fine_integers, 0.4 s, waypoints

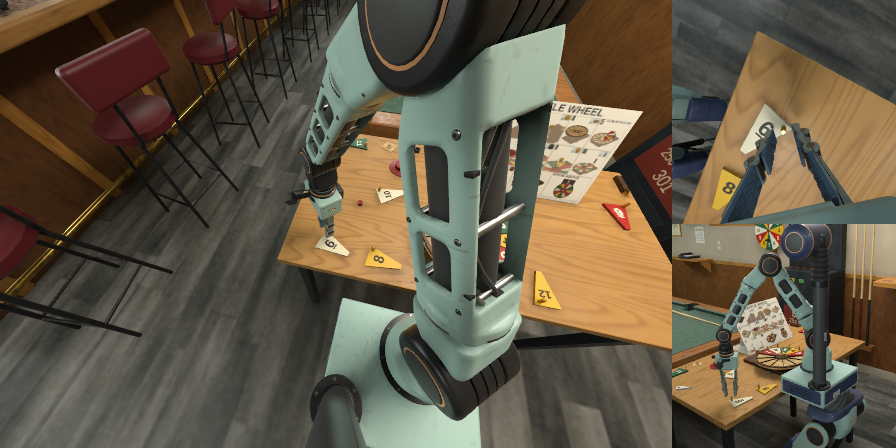R 320 265 59, 0 -1 -100, 75 66 -1, 30. Base. Camera -14 151 659, 50 12 -86, 24 -97 0
31977,26456,5865,-12852,-28651,131,2976,0,0,0

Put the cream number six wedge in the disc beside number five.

32056,26328,3474,-12880,-28713,47,2976,9,-3,0
